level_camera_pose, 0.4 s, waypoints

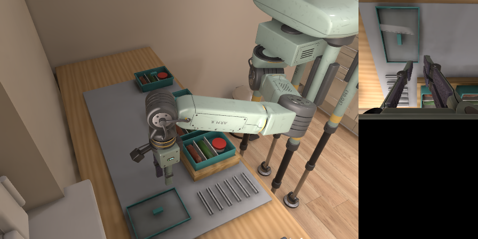R -40 616 441, 0 100 1, -43 -1 90, 24. Base. Camera 715, 0 67 74, 100 0 0
R490654360500600501457499590024 B500500500

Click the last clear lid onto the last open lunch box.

R484662344500600500457500590024
